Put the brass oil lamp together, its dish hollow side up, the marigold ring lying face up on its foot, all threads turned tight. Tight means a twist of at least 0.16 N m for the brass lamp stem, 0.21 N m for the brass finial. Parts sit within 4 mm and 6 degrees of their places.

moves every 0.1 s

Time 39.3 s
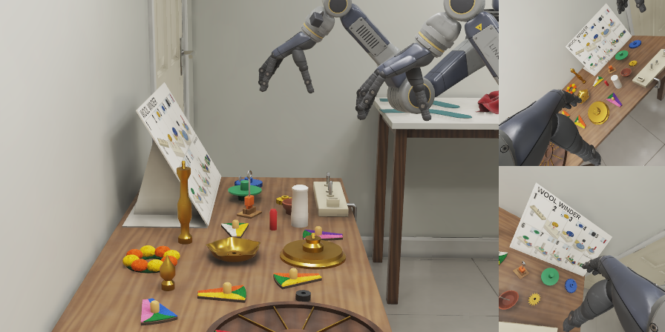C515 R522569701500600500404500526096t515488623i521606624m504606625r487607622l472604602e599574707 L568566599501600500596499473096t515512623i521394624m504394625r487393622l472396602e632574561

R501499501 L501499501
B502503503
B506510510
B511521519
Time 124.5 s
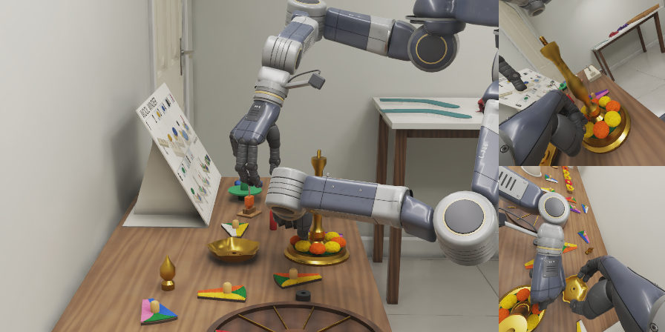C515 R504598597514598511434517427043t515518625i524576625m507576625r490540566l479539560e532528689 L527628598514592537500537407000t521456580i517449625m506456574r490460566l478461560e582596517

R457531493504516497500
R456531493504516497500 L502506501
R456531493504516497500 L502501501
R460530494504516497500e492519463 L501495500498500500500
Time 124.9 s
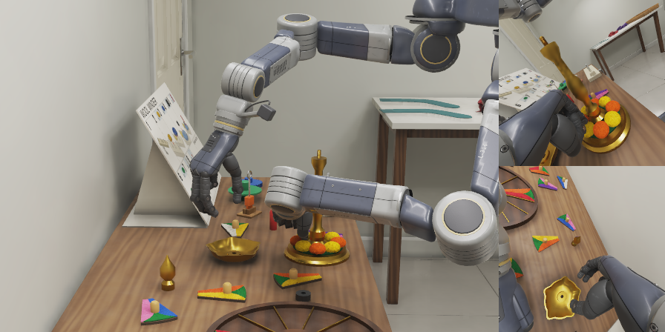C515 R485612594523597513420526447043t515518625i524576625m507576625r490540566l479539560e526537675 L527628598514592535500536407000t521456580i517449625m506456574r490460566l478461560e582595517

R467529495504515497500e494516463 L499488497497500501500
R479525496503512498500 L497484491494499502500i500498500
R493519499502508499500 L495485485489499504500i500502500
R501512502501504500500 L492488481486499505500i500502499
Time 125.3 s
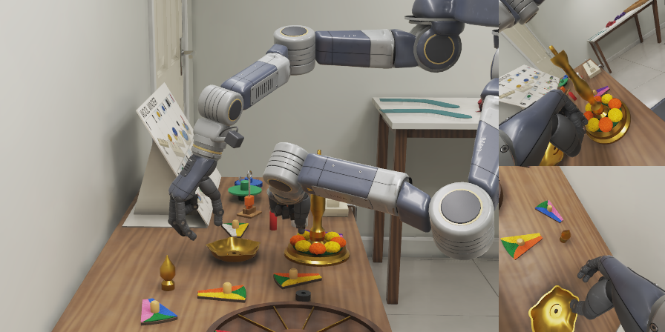C515 R478622593528595513413531461043t515518625i524576625m507576625r490540566l479539560e525543663 L524622593509597524500524403000t521456580i517451625m506456574r490460566l478461560e580591514

R502505502500502500500 L491490479485499505500i500501500
L491491479485499505500i500501500e487477488
L491491481487500505500
L493493485490500504500
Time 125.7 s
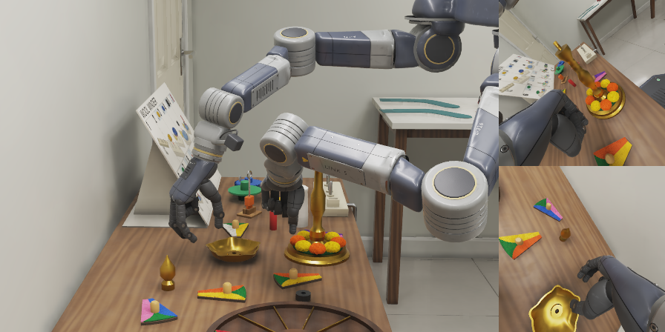C515 R478623593529595513413531462043t515518625i524576625m507576625r490540566l479539560e525543663 L519619583502600504500504400000t521456580i517452625m506456574r490460566l478461560e575582508

L497496491493500502500
L499498495496500501500
hold
hold
hold
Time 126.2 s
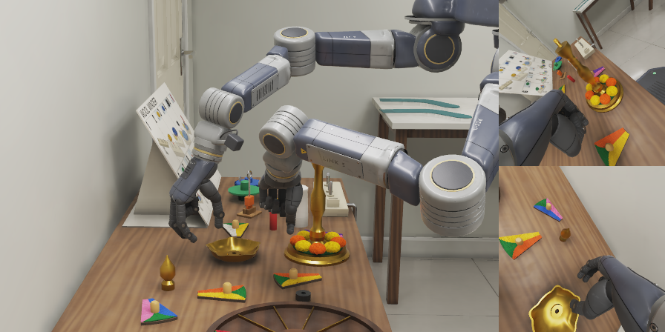C515 R478623593529595513413531462043t515518625i524576625m507576625r490540566l479539560e525543663 L518618581501600499500499400000t521456580i517453624m506456574r490460566l478461560e574579507

R502503501t500506500i500496500m500495500
R504508502
R505513502i500496500m500495500
R506516502t500503500i500496500m500496500
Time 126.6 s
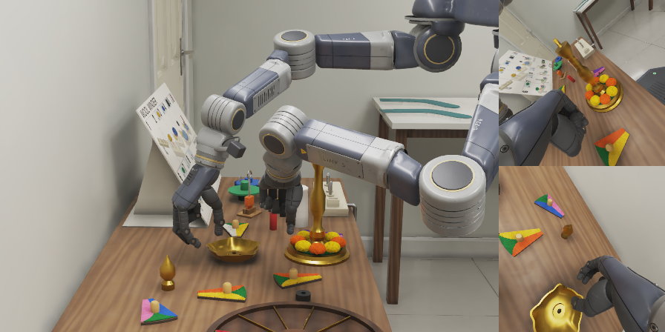C515 R479627594529595513413531462033t515524625i524572625m506571625r490540566l479539560e525545663 L518618581501600499500499400000t521456580i517453624m506456574r490460566l478461560e574579507

R507517503t500500499i500501501m500499500
R507517503t500507499i500498500m500496499r500500499l500500499
R505514502t500501500i500498500m500499500r499500500l501500500
R503510502t500505499i500496499m500497499r500500499l500500499e501503499
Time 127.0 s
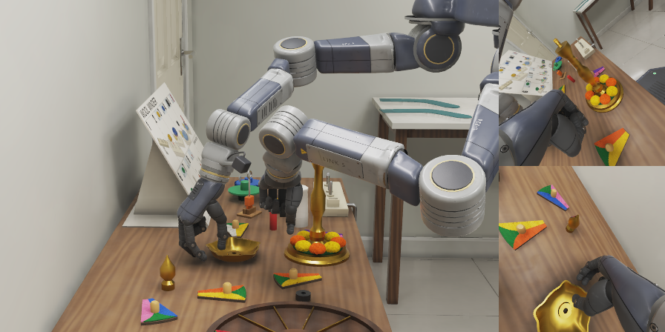C515 R481634595529595512413531462027t515527624i524570625m506568625r490540566l479539559e525549664 L518618581501600499500499400000t521456580i517453624m506456574r490460566l478461560e574579507

Rt500498500i500498500m500501500r500500501l500500501
R501500500
hold
Rl501500500
Rt500502500i500497500m500496500
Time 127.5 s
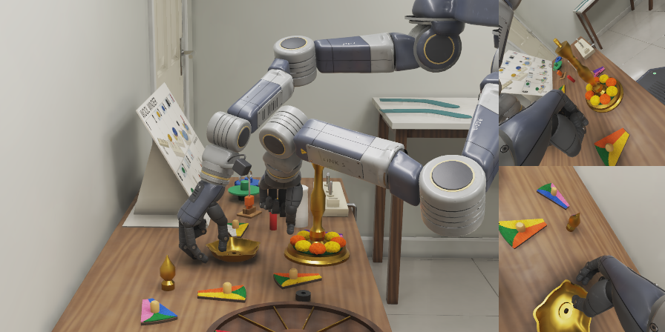C515 R481634595529595512413531462027t515526624i524568625m506568625r490540567l479539560e525549664 L518618581501600499500499400000t521456580i517453624m506456574r490460566l478461560e574579507

Rt500503500i500496500
Ri500495500m500496500
Rt500503500i500495500m500496500
Ri500495500m500496500
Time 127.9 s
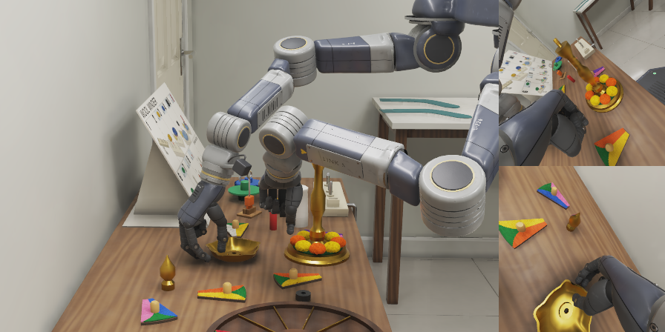C515 R481635595529595513413531462018t515529624i524562625m506563625r490540567l479539560e525549664 L518618581501600499500499400000t521456580i517453624m506456574r490460566l478461560e574579507

Rt500502500i500495500m500496500
Rt500503500i500495500m500495500
Ri500495500m500496500
Rt499503500i500495500m500495500
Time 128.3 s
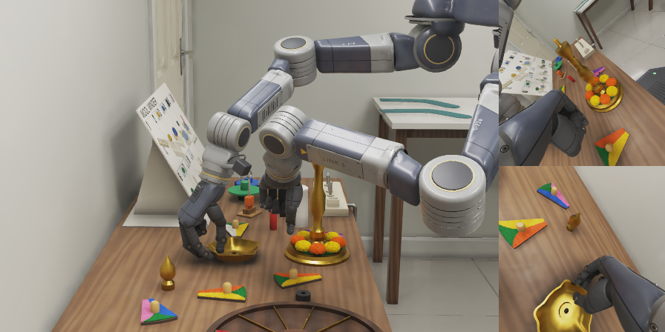C515 R481635595529595512413531462010t516532624i524556625m506558625r490540567l479539560e525549664 L518618581501600499500499400000t521456580i517453624m506456574r490460566l478461560e574579507

Rt499503500i500495500m500495500
Rt500503501i500495500m500495500
Rt500503501i500498500m500495500
Rt500504500i500500499
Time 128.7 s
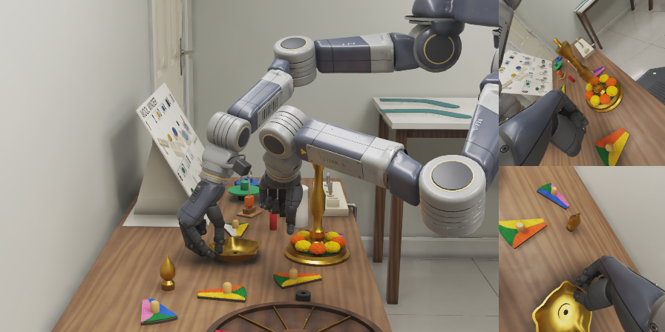C515 R481635595529595512413531462002t515535625i524552626m507552625r490540567l479539560e525549664 L518618581501600499500499400000t521456580i517453624m506456574r490460566l478461560e574579507

Rt500506500
Rt500506500i500501500m500499500
Rt501508497i499496499m499496498r500500499l500500499
Rt502515494i498492498m499492496r500500497l500500497
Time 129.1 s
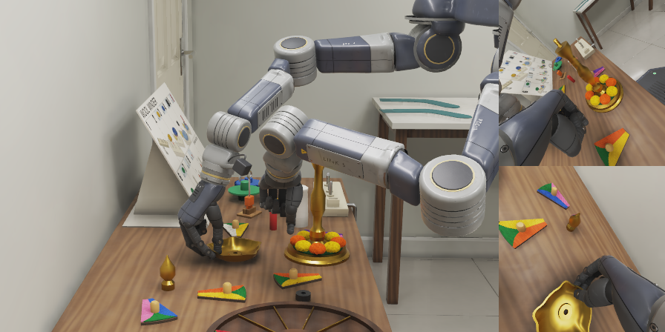C515 R481634595529595513413531462000t515538625i524552625m506552626r490540566l479539559e525549664 L519618581501600499500499400000t521456580i517453624m506456574r490460566l478461560e574579507

Rt502521490i497489495m499488493
Ri497490496r500500497
Ri498490496r500500497l501501497 Li500499500
Rr500500497 Lt500500508i499491503m500500504
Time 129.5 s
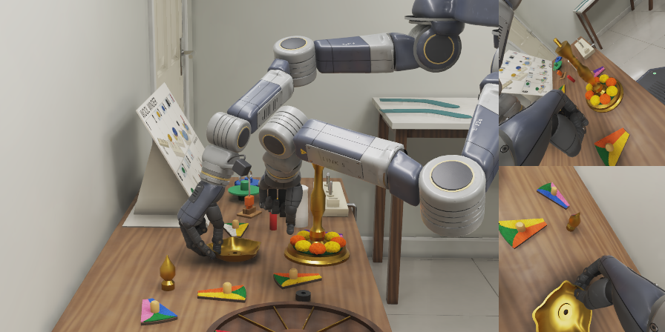C515 R481635595529595512413531462000t515539624i524551625m509550625r490540562l479540556e525549664 L518618581501600499500499400000t521456580i517453624m506456574r490460566l478461560e574579507

Rr500500497 L501499501t498507528i499473505m499498521
Rr500500497l500500498 Lt496530542i502458504m499478542
Lt495549535i504451498m500445545l501500500
Rr500501497l500500498 Lt496549517i505466496m501446530
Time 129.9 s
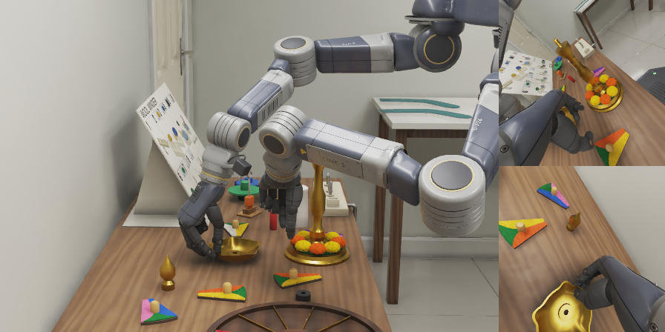C515 R481635595529595512413531462000t516539624i525550625m509550625r490540559l479540553e525549664 L518618581501600499500499400059t516490624i519408628m505424622r490460566l478461560e573579507

Lt498530503i503484497m501459510
Lt499513498i504490497m501481500
Rt502521492m496489494r500501499l500501499 Lt500505498
Li502496499
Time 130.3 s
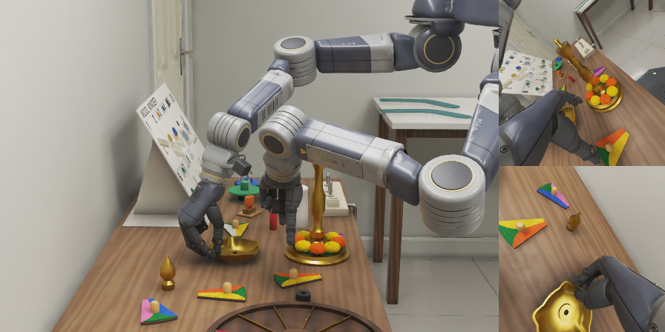C515 R481635595529595512413531462000t515539624i525550625m504550625r490541557l479541552e525549664 L518618581501600499500499400096t515511623i523397625m506394625r490460566l478461560e573579507

R501498501 L502499500t500502500
R501493501500498500500m503490495r499501499l500501499 L505499498
R502487500500497499500 L510500495
R502478500501496498500 L519500490
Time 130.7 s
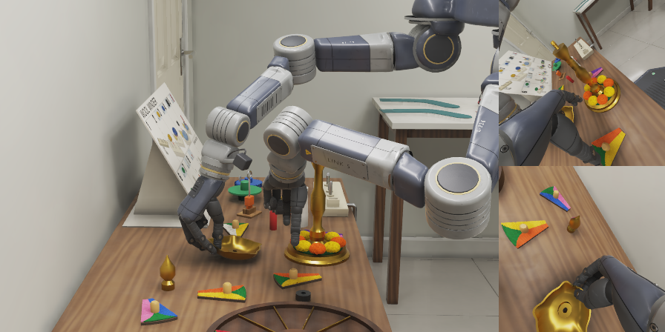C515 R482631595529595514415532459000t515538624i525550625m504550625r490542556l478542551e525548664 L521618579501600499500499400096t515512623i524394624m506394625r490460566l478461560e575580506

R503470500502495497500 L526500485
R507464499502494496500e499482499 L529499483e527505486
R512460499503493496500e499479499 L529499484e527503488
R516457500504492495500e500477498 L522500489499500500500
